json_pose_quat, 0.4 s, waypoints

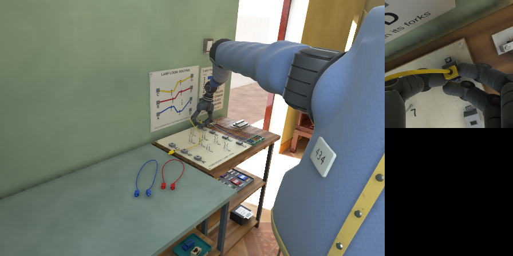R 188 -1249 39, 17 -13 -98, -96 -26 -13, 1, tips 0 -13 159, 15 19 160, -15 2 158. Base. Camera 399 287 684, -10 -91 -40, -100 9 5
{"arm": {"position": [0.188, -1.249, 0.039], "rotation": [0.001, -0.785, 0.610, -0.109], "gripper": 0.001, "thumb": [0.000, -0.013, 0.159], "index": [0.015, 0.019, 0.160], "middle": [-0.015, 0.002, 0.158]}, "base": [0.000, 0.000, 0.000]}

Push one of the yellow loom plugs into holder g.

{"arm": {"position": [0.185, -1.247, 0.036], "rotation": [0.002, -0.784, 0.611, -0.107], "gripper": 0.000, "thumb": [0.000, -0.005, 0.155], "index": [0.015, 0.012, 0.157]}}
